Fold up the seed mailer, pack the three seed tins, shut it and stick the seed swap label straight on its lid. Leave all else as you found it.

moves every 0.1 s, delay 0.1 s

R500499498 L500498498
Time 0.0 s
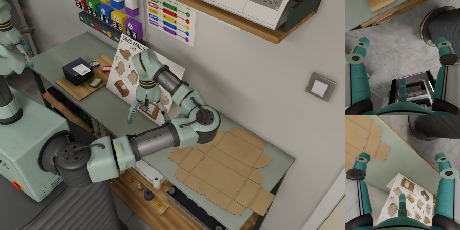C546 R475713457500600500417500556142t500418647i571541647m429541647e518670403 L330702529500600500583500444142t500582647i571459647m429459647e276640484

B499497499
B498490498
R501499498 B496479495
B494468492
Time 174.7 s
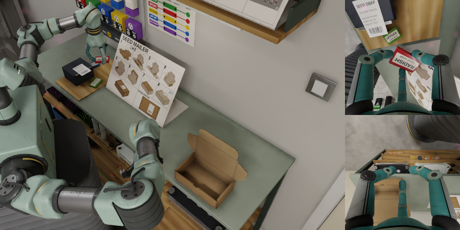C546 R475735401499600501471499596034t500476646i522513647m478512647e477657333 L407735572500600501541499591048t500532646i527484646m471483646e341689551

L530498434499496499500
L530498434499497500500e530482504
L530498434499497500500e534478504
L530498434499497500500e541474503
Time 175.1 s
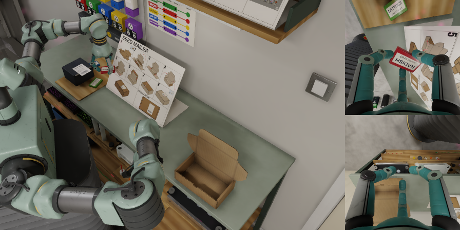C546 R475735401499600501471499596034t500476646i522513647m478512647e477656333 L417735551500600500537500593048t500532646i526485646m471484646e347685552

L530498434499496499500
L530498434500496499500
L530498434
L531498434499497500500
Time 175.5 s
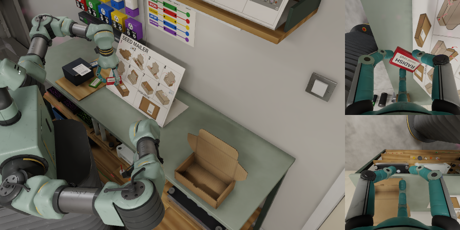C546 R475735401499600501471499596034t500476646i522513647m478512647e477657333 L428734528500600501532499595048t500532646i526485646m471484646e364675553

L531499434499497500500
L531499434499496500500
L531499434499496499500
L530498434499496499500
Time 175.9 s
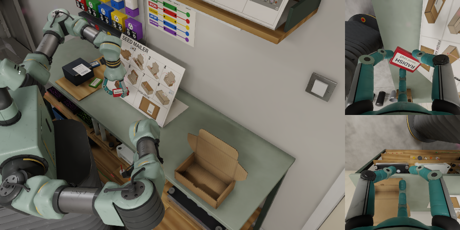C546 R475735401499600501471499596034t500476646i522513647m478512647e477657333 L438735508499600501529500596048t500532646i526485646m471484646e385670549

L530498434499497499500i493505497m511508496e570491472
L530498434499497500500e570492467
L530499435499497500500e568493462
L529499438499497500500
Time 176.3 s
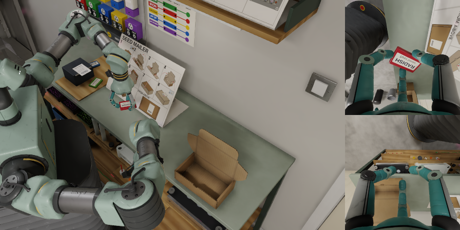C546 R475735401499600501471499596034t500476646i522513647m478512647e477656333 L447734489500600500526500597048t500532646i526485646m471483646e402668543

L520499455
L510498474
L502498491500499499500
hold
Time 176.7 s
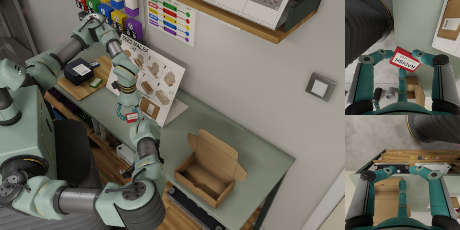C546 R476735401499600501471499596034t500476646i522513647m478512647e477656333 L455734473499600500523500597048t500532646i527485646m471483646e418666532

hold
hold
L500499500 B501497501
B505489505
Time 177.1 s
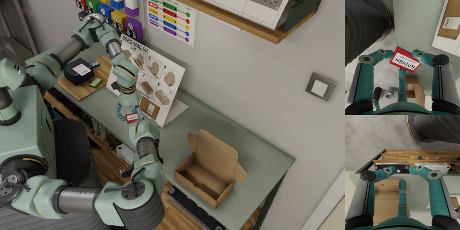C546 R475735401499600501471499596034t500476646i522513647m478512647e477656333 L455734473500600500523500597048t500532646i527485646m471483646e418666532

Lt499490497i494505498m512509496 B511477510
B517464516
B522454521
B526446524
